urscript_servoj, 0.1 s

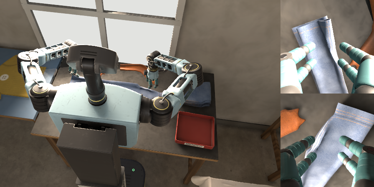R joints 84 35 -111 83 -90 66 30, 507 -184 865, -3 0 -100, -95 -31 3, 44, tips 19 -30 131, 19 30 131, -19 30 131, -19 -30 131. L joints 78 44 -103 71 -92 67 10, 542 302 855, 0 0 -100, 95 -31 0, 44, tips 18 30 131, 19 -30 131, -19 -30 131, -19 30 131. Torso joints 761. Base. Camera -410 -199 2048, 57 5 -82, 12 -99 2
servoj([1.4698, 0.6161, -1.9381, 1.4425, -1.5783, 1.1553, 0.5254]) # right
rq_move(155) # right
set_thumb([0.019, -0.030, 0.131]) # right
set_index([0.019, 0.030, 0.131]) # right
set_middle([-0.019, 0.030, 0.131]) # right
set_ring([-0.019, -0.030, 0.131]) # right
servoj([1.3537, 0.7736, -1.7915, 1.2410, -1.6081, 1.1675, 0.1762]) # left
rq_move(155) # left
set_thumb([0.018, 0.030, 0.131]) # left
set_index([0.019, -0.030, 0.131]) # left
set_middle([-0.019, -0.030, 0.131]) # left
set_ring([-0.019, 0.030, 0.131]) # left
set_torso([0.761])
set_base([0.000, 0.000, 0.0000])

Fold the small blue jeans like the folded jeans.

servoj([1.4954, 0.6962, -1.9492, 1.5334, -1.6031, 1.1579, 0.3476]) # right
set_ring([-0.019, -0.029, 0.131]) # right
servoj([1.3616, 0.8175, -1.7919, 1.2842, -1.6126, 1.1712, -0.0170]) # left
rq_move(154) # left
set_index([0.019, -0.029, 0.131]) # left
set_ring([-0.019, 0.029, 0.131]) # left
set_base([0.000, 0.000, -0.0001])
